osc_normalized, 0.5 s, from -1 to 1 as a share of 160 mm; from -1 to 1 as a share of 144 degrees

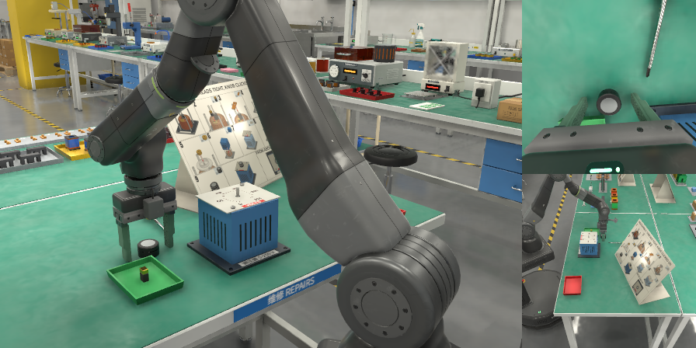R 528 -241 14, 0 0 -100, -58 -81 0, 80. Base. Camera 86 553 469, 25 -91 -32, -96 -26 1

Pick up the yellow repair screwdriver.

[0.043, -0.056, 0.151, 0.000, 0.000, 0.000, -0.45, 0.000, 0.000, 0.000]
